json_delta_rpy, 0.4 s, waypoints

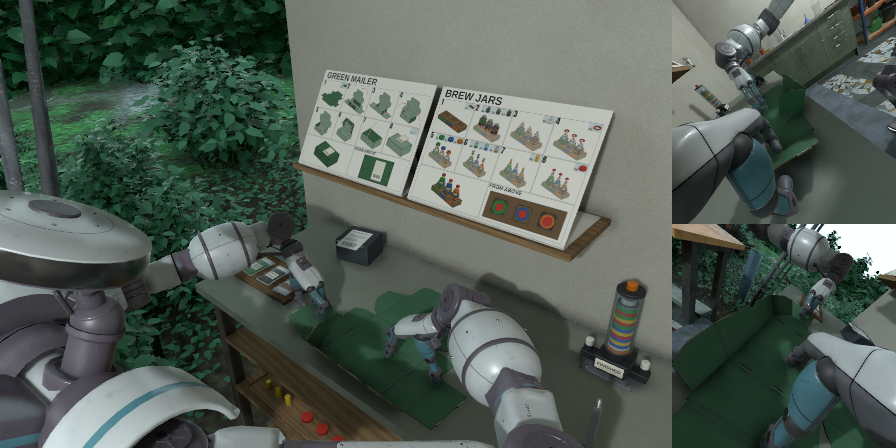R 748 -140 21, 1 2 -100, 12 99 2, 119, tips 22 -10 152, 30 130 154, 6 131 154. L 771 201 17, -2 -12 -99, 15 98 -12, 25, tips 24 -27 133, 25 -90 135, 8 -54 93. Camera -79 -652 918, 67 58 -46, 63 -77 -7

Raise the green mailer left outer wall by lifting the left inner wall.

{"right": {"position": {"x": 0.4, "y": 0.0, "z": -14.9}, "rotation": {"roll": -2.5, "pitch": 1.1, "yaw": -0.6}, "thumb": {"thumb_x": 1.2, "thumb_y": 1.7, "thumb_z": -0.2}, "index": {"index_x": 0.1, "index_y": -0.3, "index_z": 0.1}, "middle": {"middle_x": -3.6, "middle_y": 3.6, "middle_z": 1.0}}, "left": {"position": {"x": 2.0, "y": 0.7, "z": -8.5}, "rotation": {"roll": 0.2, "pitch": 0.0, "yaw": 0.0}, "grip": 0.22, "thumb": {"thumb_x": 0.8, "thumb_y": 1.4, "thumb_z": 0.0}, "index": {"index_x": -0.7, "index_y": 0.7, "index_z": 0.7}, "middle": {"middle_x": 0.0, "middle_y": -0.2, "middle_z": -0.6}}}
